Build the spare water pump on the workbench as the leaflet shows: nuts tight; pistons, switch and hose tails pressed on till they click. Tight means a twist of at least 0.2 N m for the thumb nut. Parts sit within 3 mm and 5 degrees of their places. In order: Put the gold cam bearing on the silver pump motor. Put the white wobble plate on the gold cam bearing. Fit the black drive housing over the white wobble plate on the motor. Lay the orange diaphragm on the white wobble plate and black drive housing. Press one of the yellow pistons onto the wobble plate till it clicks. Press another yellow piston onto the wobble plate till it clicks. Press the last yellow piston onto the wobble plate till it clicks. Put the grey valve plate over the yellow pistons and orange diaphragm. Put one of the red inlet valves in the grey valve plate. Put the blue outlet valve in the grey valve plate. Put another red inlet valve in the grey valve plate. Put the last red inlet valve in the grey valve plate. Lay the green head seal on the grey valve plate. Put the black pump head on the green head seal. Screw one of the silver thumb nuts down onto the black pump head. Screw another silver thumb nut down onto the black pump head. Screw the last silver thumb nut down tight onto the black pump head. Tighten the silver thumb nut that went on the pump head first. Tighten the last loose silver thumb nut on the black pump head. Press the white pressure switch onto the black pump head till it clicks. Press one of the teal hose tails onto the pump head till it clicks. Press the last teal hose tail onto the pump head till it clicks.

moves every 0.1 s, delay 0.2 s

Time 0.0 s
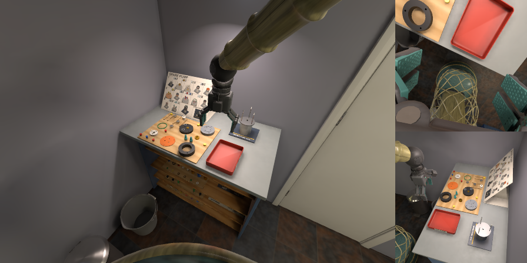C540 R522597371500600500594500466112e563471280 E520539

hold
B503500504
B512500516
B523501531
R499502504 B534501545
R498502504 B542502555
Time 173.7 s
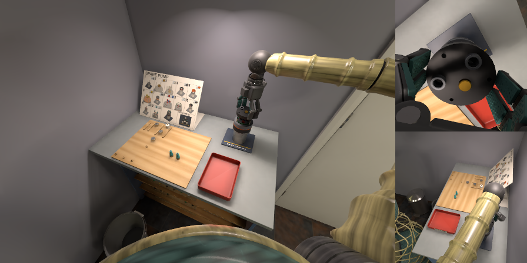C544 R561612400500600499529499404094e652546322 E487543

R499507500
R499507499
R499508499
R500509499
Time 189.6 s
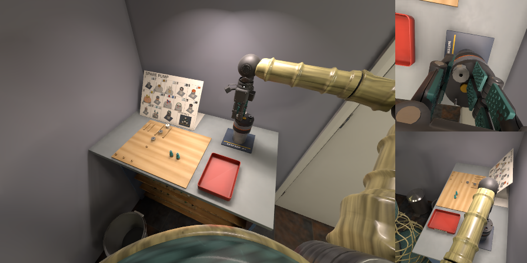C544 R552615398501600500543500590031e650559329 E487543

R499499499500449501500
R500500499500449500500
R500500500500449500500e500504501
R499499500500449500500
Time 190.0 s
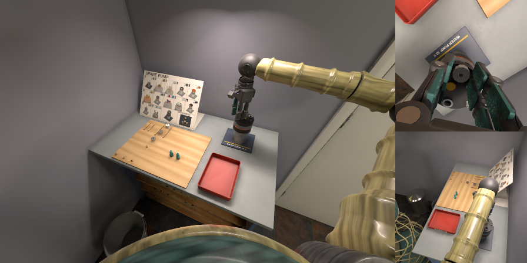C544 R551615398500600500469500595031e650560329 E487543

R499500500500450500500
R499500499500450500500e501504500
R500500499500449500500
R500500500500449501500
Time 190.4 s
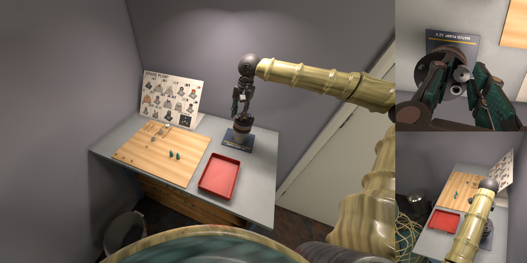C544 R551615398501600500412501547031e650560329 E487543

R499499500500450501500e501504500
R499499499500456500500
R499500499500466500481
R499499500500478500500
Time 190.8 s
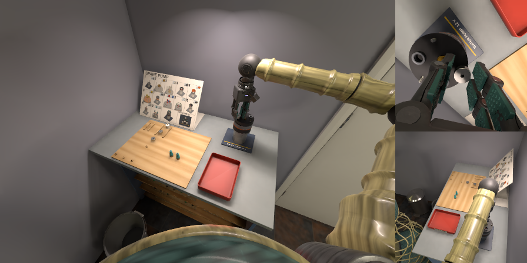C544 R552615398500600500404500473031e650562329 E487543

hold
hold
hold
hold
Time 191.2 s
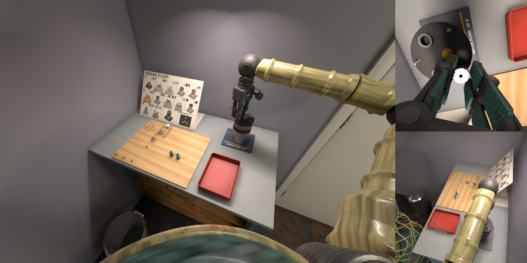C544 R551615398500600500419500442022e650562329 E487543

R500499500500514500500
R500499500500529499500e500500500
R500499500500540499500
R501499500500548499500e500499500
R501499500500551499500
